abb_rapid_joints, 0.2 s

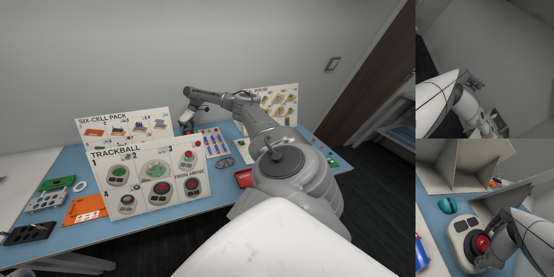R joints 54 60 -53 59 117 -77 -84, 668 -450 56, 0 0 -100, 9 100 0, 38, tips 12 12 134, 16 84 135, 7 48 68, -11 47 60. L joints 48 11 2 141 -67 -108 84, 458 414 513, 91 42 -9, 42 -91 0, 104, tips 9 10 133, 25 -112 135, 6 -113 135, -11 -113 131. Torso joints 734. Base. Head -46 43. Camera 113 -61 637, 50 -52 -69, -72 -70 0
T_ROB_R: MoveAbsJ [53.7,59.9,-52.7,59.0,116.8,-76.7,-84.4], vmax, fine, tool0;
T_ROB_R: g_MoveTo 38.3;
T_ROB_R: Set_thumb [12.2,12.0,134.1];
T_ROB_R: Set_index [15.5,84.5,135.3];
T_ROB_R: Set_middle [6.7,48.4,68.1];
T_ROB_R: Set_ring [-11.1,46.7,59.9];
T_ROB_L: MoveAbsJ [47.7,11.0,1.7,141.4,-66.6,-108.0,84.4], vmax, fine, tool0;
T_ROB_L: g_MoveTo 103.7;
T_ROB_L: Set_thumb [8.8,9.9,133.1];
T_ROB_L: Set_index [24.9,-112.5,134.8];
T_ROB_L: Set_middle [6.5,-112.5,135.3];
T_ROB_L: Set_ring [-11.4,-113.2,131.3];
Set_torso [734.1];
Set_base [0.0,0.0,0.0];
Set_head [-45.7,43.4];

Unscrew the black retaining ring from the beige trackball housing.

T_ROB_R: MoveAbsJ [53.8,59.9,-52.7,58.8,116.7,-76.9,-84.5], vmax, fine, tool0;
T_ROB_R: g_MoveTo 40.5;
T_ROB_R: Set_thumb [11.7,9.3,134.0];
T_ROB_R: Set_index [15.1,86.4,135.3];
T_ROB_R: Set_middle [6.7,48.4,68.0];
T_ROB_R: Set_ring [-11.1,46.4,59.7];
Set_head [-45.6,43.4];
